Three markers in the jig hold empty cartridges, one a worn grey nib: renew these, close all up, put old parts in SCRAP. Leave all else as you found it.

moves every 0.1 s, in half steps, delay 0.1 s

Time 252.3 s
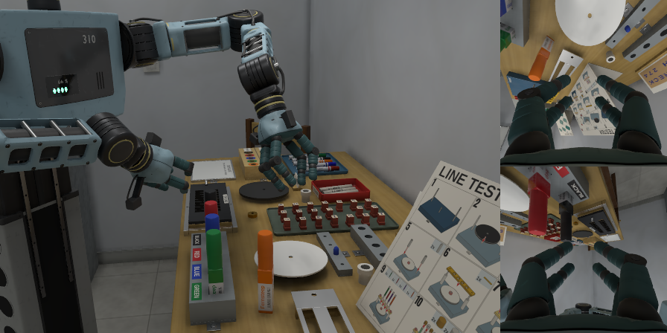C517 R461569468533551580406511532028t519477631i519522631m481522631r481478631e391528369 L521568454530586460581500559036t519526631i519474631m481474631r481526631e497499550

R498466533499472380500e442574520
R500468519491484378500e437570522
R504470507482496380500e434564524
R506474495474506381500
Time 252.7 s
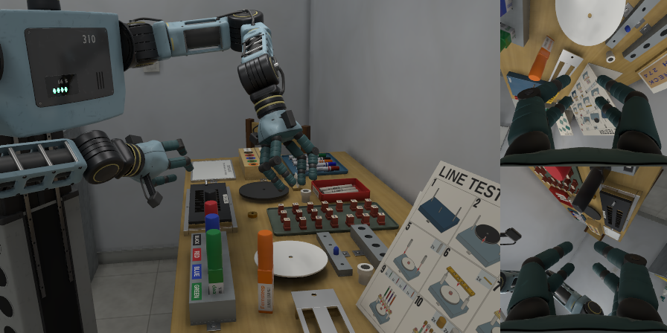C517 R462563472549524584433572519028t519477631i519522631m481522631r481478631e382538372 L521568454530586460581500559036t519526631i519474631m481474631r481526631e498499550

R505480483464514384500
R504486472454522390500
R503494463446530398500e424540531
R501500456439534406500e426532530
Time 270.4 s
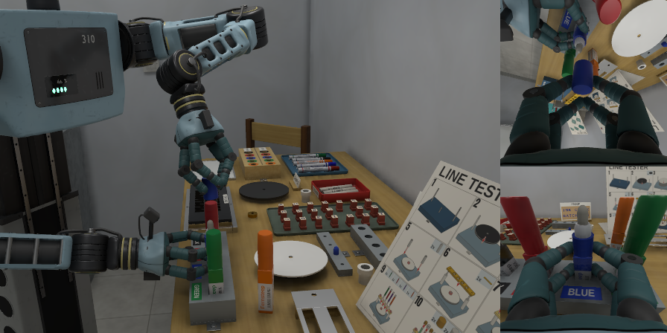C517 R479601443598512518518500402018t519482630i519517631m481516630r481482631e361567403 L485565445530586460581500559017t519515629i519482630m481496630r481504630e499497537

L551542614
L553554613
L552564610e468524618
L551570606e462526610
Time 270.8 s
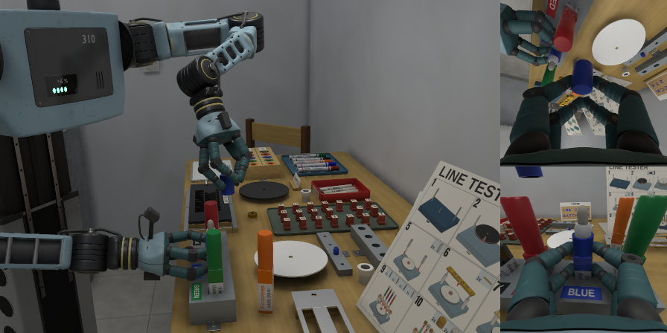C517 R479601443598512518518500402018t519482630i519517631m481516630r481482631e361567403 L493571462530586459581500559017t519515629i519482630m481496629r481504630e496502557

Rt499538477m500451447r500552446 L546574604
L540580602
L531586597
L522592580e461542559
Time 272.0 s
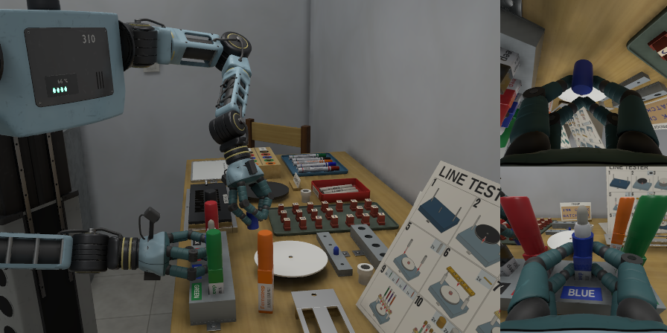C517 R479601443598512518518500402019t518482630i519517631m481516630r481482631e361567403 L503601487530586460581500559017t519515629i519482630m481496629r481504630e487514575

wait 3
L499498498
hold
hold
Lt500464476i500551448
hold
hold
L498518499
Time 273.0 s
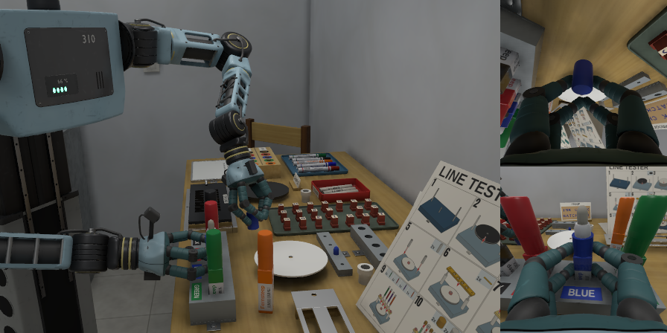C517 R479601443598512518518500402019t518482630i519517631m481516630r481482631e361567403 L503601487530586460581500559017t519515629i519482630m481496629r481504630e487514574

L498536499
L498554499
L498558501
L498550501
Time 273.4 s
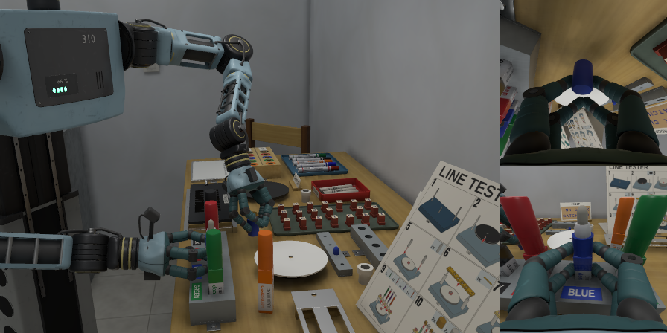C517 R479601443598512518518500402019t518482630i519517631m481516630r481482631e361567403 L503608487530586460581500559017t519515629i519482630m481496629r481504630e488517572

L498538501t500471484i501545465m500540463r500460462
L498522501t500489496i500519492m500517491r500483491
Rt501538478i500448449r500551445 Lt500501500i500499500m500499500r500501500
L498504499t500503500i500497500m500497500r500503500
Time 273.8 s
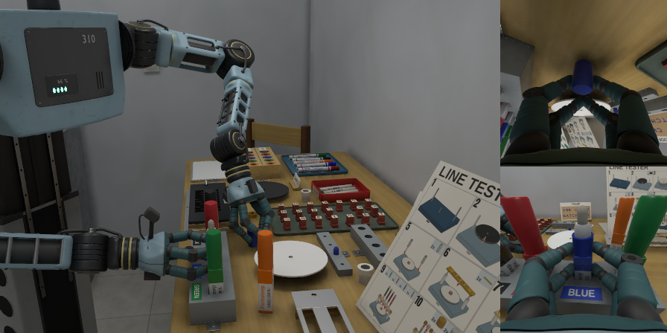C517 R479601443598512518518500402019t518482630i519517631m481516630r481482631e361567403 L503613487530586460581500559019t519516630i519481630m481494630r481505630e488519570

Lt500504500i500496500m500495500r500505500
Lt500513500i500489500m500482500r500519500
Lt500514501i500488500m500482501
Lt500507501i500494500r500516500
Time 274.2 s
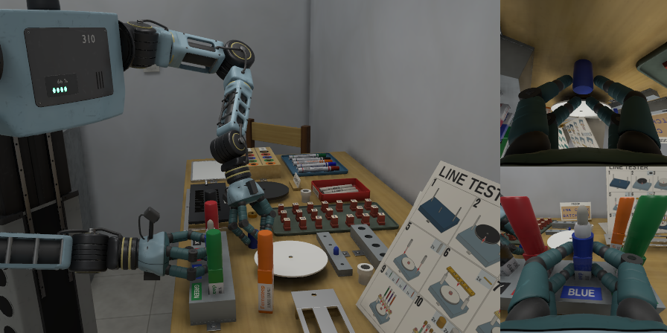C517 R479601443598512518518500402018t519482630i519517631m481516630r481482631e361567403 L503613487530586460581500559039t519527630i519472631m481481631r481519631e489519570

Lt500499501i500501500m500492500r500508500
Lm500496500
L498494499t500498500
L498474499
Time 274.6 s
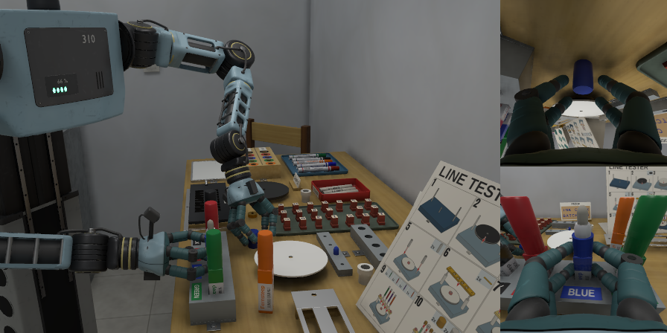C517 R479601443598512518518500402018t519482630i519517631m481516630r481482631e361567403 L503613487530586460581500559038t519527631i519473631m481474631r481526631e489519570

L498446499t500495500i500504500m500505500r500496500
L497408495t500496500m500505500
L496382484t500496500i500504500r500496500
L495374455t500496500i500504500m500504500r500496500e509450499
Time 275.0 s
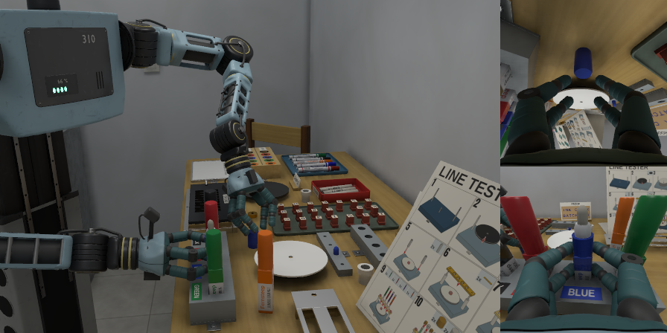C517 R479601443598512518518500402018t519482630i519517631m481516630r481482631e361567403 L503602486530586460580500559031t519523631i519476631m481478631r481523631e487514574

L492380424t500499500i500501500m500501500r500499500
L487392398t500489497i500516495m500517494r500484495
L479402383t500499500i500502500m500501500r500499500
L471410376t500488496i500519494m500519493r500481493
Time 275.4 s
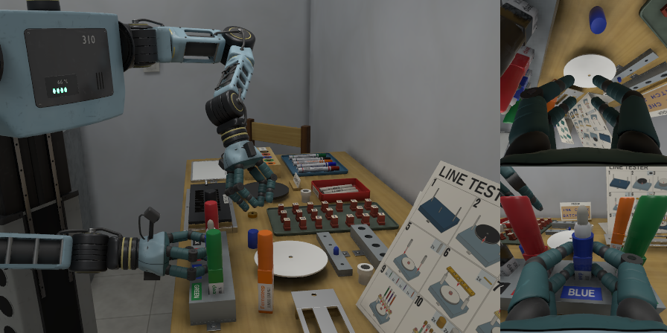C517 R479601443598512518518500402018t519482630i519517631m481516630r481482631e361567403 L502585473530587460580500559015t519516629i519485629m481487629r481514629e492508566

L459416374t500504501i500495502m500493502r500506502e543466381
L446424377t500504501m500493502e533468370
L432434379e525470370
L417456389e515482369
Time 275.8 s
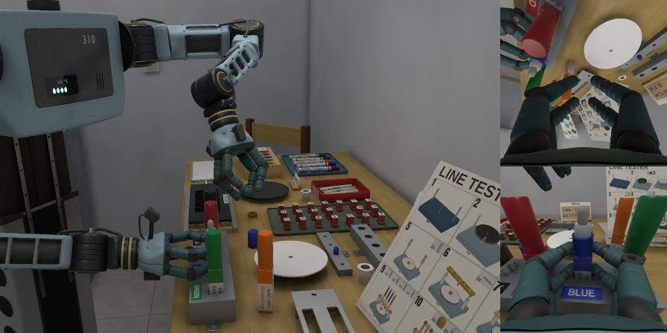C517 R479601443598512517518500402018t519482630i519517631m481516630r481482631e361567403 L495573454530587460580499559021t519519630i519482630m481482630r481518630e498503547

L409478401t500501501i500498501r500502501e506496372
L427510432e499512401
L453534461e498522439
Ri500449450m500451446 L477534485
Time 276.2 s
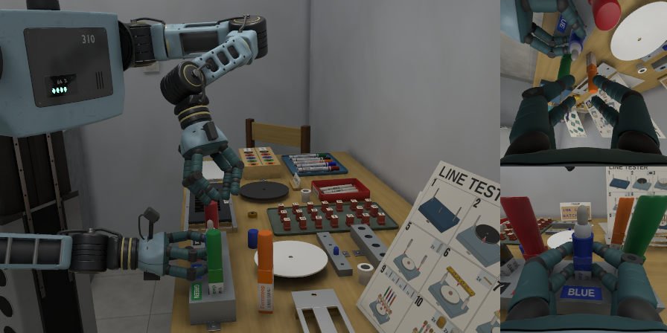C517 R479601443598512518518500402018t519482630i519517631m481516630r481482631e361567403 L484572441530587460580499559024t519520631i519480631m481480631r481520631e499504530

hold
hold
hold
hold
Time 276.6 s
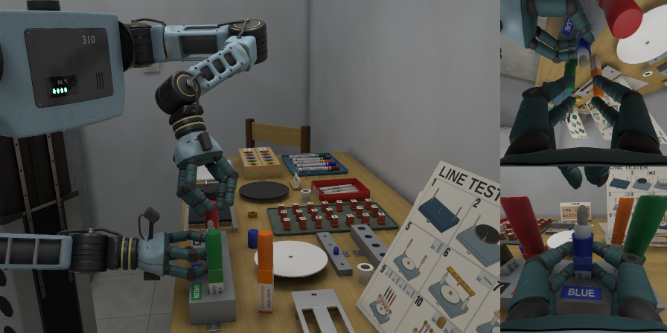C517 R479601443598512518518500402018t519482630i519517631m481516630r481482631e361567403 L483575441530586460581500559024t519520631i519480631m481480631r481520631e499505528

L500500500
L500504500
L498518499
L496534501
L496544501
L498544501
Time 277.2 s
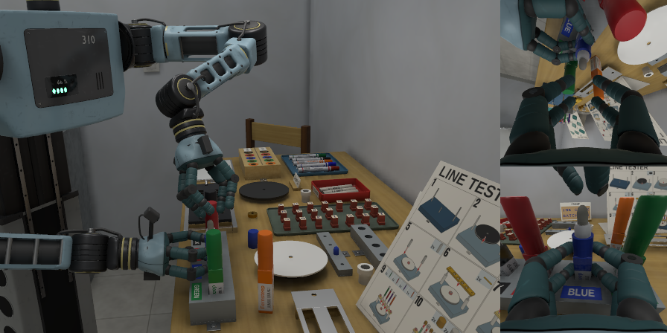C517 R479601443598512518518500402018t519482630i519517631m481516630r481482631e361567403 L482578441530587460581500559024t519520631i519480631m481480631r481520631e499508528

L498534501
hold
hold
Lt500494500i500505500m500504500r500495500
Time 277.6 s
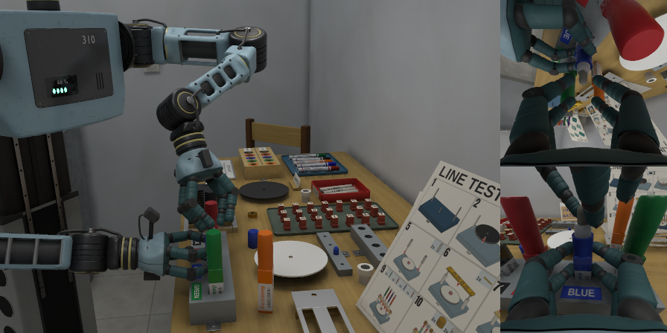C517 R479601443598512518518500402018t519482630i519517631m481516630r481482631e361567403 L482583441530586460581500559024t519520631i519480631m481480631r481520631e499510527

hold
Lt500494500i500505500m500504500r500495500
Lt500494500i500505500m500504500r500495500
Lt500495500i500505500m500504500r500495500
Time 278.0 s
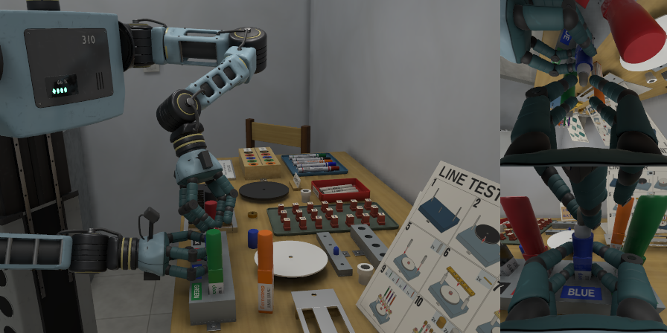C517 R479601443598512518518500402018t519482630i519517631m481516630r481482631e361567403 L482583441530586460581500559013t519514631i519485631m481484631r481516631e499510527

Li500505500m500504500r500495500
Lt500499500i500501500m500504501r500496500
Lt500498499i500502499m500501500r500499499
Lt500487494i500518492m500515493r500484492
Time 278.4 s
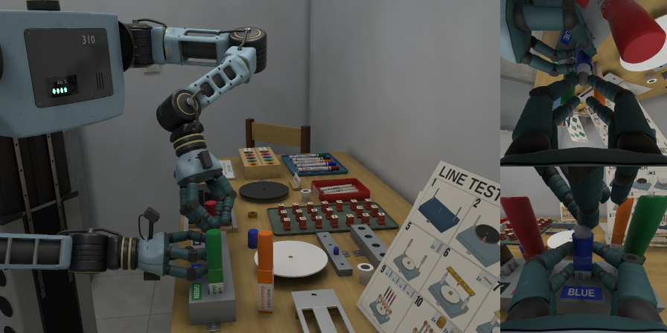C517 R479601443598512518518500402018t519482630i519517631m481516630r481482631e361567403 L482583441530586460581500559009t519512632i519487632m481488631r481510631e499510527

Lt500477488i500532481m500528483r500471482
Lt500475485i500536476m500531478r500468478
Lt500476486m500527481r500474481
Lt500477487i500534477m500526482r500475482
Lr500474482
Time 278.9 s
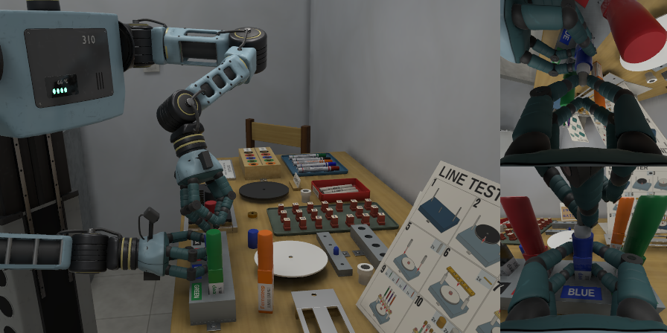C517 R479601443598512518518500402018t519482630i519517631m481516630r481482631e361567403 L482583441530586460581500559004t519509630i519489631m481494628r481503628e499510527

L498496501i500535477m500527482
L498490501
L498484501
L498478501
L498478501
L498472501
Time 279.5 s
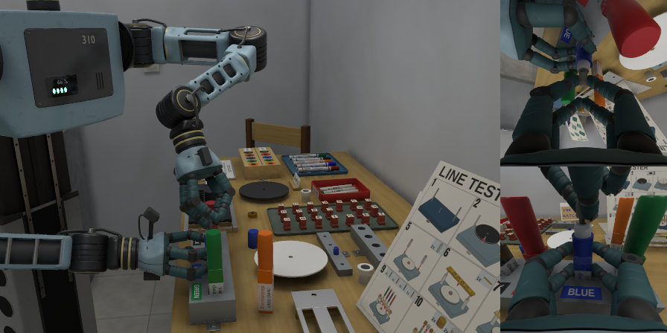C517 R479601443598512518518500402018t519482630i519517631m481516630r481482631e361567403 L482581441530586460581500559004t519509630i519489631m481494628r481504628e499509527

L498466501
Ri500449451r500551443 L498460501
L498460501
L500470500
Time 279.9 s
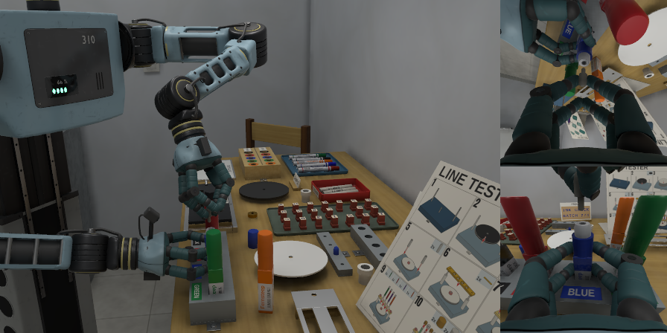C517 R479601443598512518518500402018t519482630i519517631m481516630r481482630e361567403 L482575441530586460581500559004t519509630i519489631m481494628r481504628e499506528

L500482500
hold
hold
L498498501
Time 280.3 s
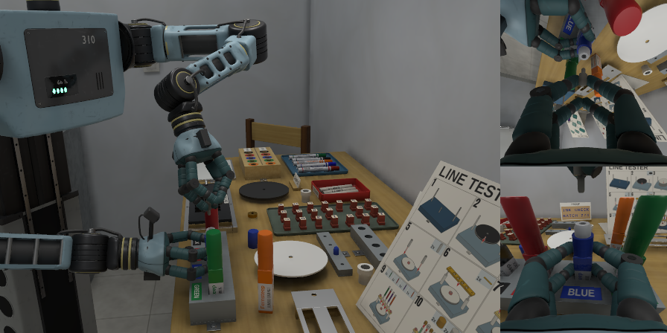C517 R479601443598512518518500402018t519482630i519517631m481516630r481482630e361567403 L482573441530586460581500559004t519509630i519489631m481494628r481504628e499505528

hold
L499496504
L503480511
L509466524500498500500e503476532
L527470556500496500500e504476570
L546486587500494500500e498482602
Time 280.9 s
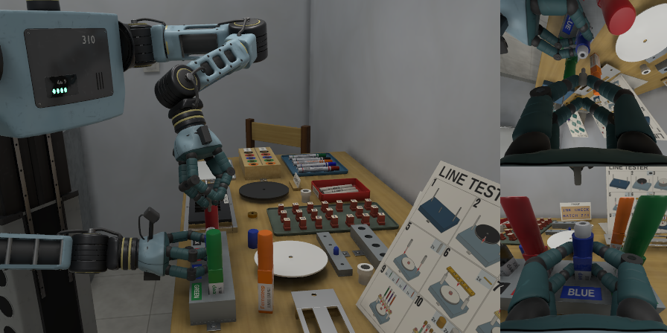C517 R479601443598512518518500402018t519482630i519517631m481516630r481482630e361567403 L483570443530586460580500559004t519509630i519489631m481494628r481504628e499503532

L559502614500494500500
L566512625500492500500
L567516629500492500500
L569518630500492500500
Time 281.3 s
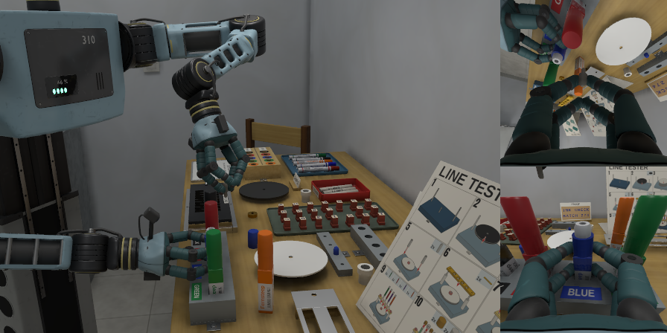C517 R479601443598512518518500402018t519482630i519517631m481516630r481482630e361567403 L492570459531586460578500562004t519509630i519489631m481494628r481504628e497503554

L568518632501492498500
L568518632501490498500
L568518632501490498500
L569518630501490498500
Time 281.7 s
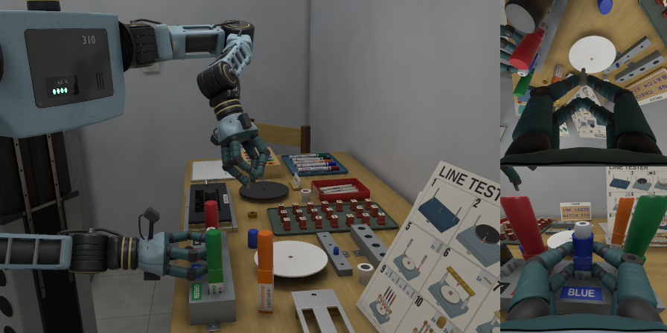C517 R479601443598512518518500402018t519482630i519517631m481516630r481482630e361567403 L503573479533586461576500565004t519509630i519489631m481494628r481504628e486506577

L569518630501490498500
L568518632501492498500
L568518632500490500500
L568518632500492500500
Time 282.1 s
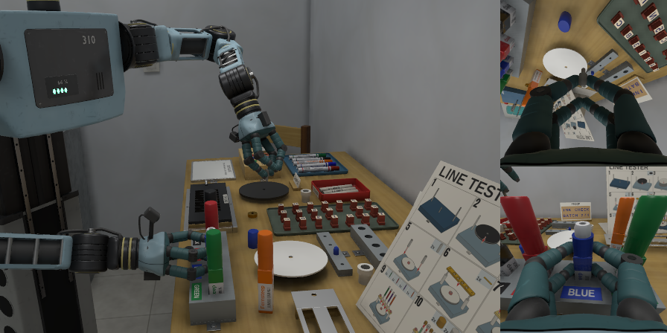C517 R479601443598512518518500402018t519482630i519517631m481516630r481482630e361567403 L514576499535586462573500569004t519509630i519489631m481494628r481504628e470508592

L568518632501490498500
L569518630501492498500e428510537
L569518630501490498500e441512528
L569516630501492498500t500478488i500535476m500526482r500475482
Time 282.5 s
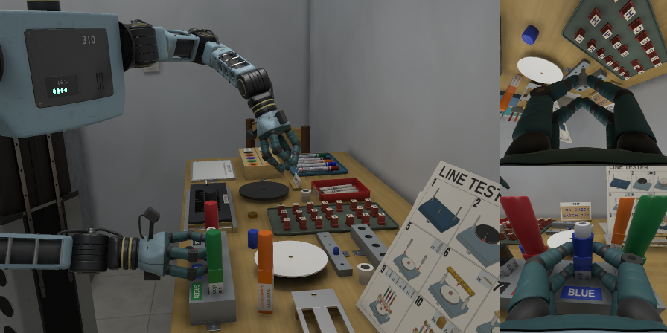C517 R479601443598512518518500402018t519482630i519517631m481516630r481482630e361567403 L525579520537586464570500572004t519509630i519489631m481494628r481504628e459510598

L569518630501490498500
L569516630501492498500
L568516632501492498500
L567516631501492498500
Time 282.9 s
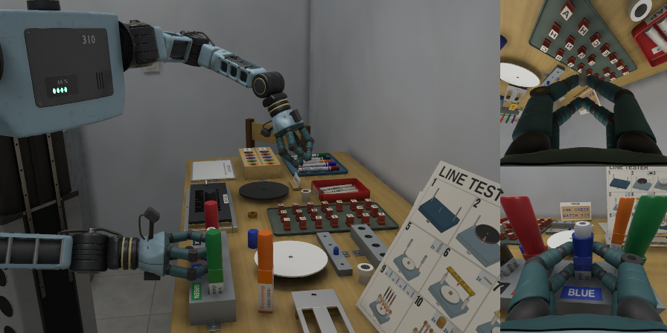C517 R479601444598512518518500402018t519482630i519517631m481516630r481482630e361567403 L536582540539585465566501575004t519509630i519489631m481494628r481504628e455510600

L567516629501490498500e507506496
L564514624501490498500e514508494
L556512605
L544510582502494499500
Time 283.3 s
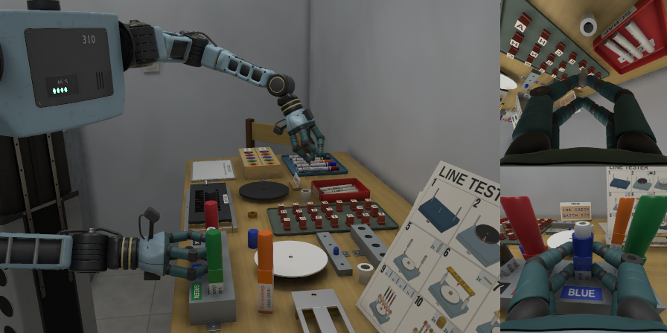C517 R479601444598512518518500402018t519482630i519517631m481516630r481482630e361567403 L546585559540585466563501578004t519509630i519489631m481494628r481504628e456511599

L527504550
L513502527
hold
hold
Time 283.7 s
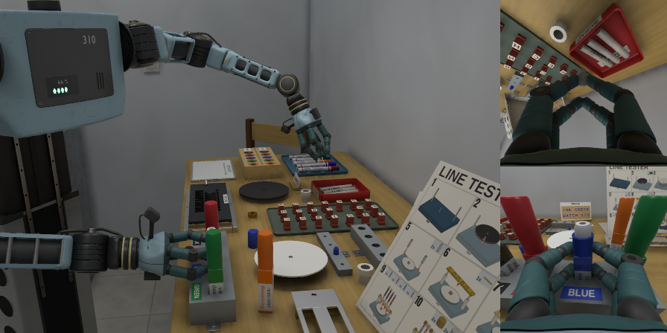C517 R479601444598512518518500402018t519482630i519517631m481516630r481482630e361567403 L551586568541585468561500579004t519509630i519489631m481494628r481504628e458511599

hold
hold
L513510504500498500500
L533522510498496499500
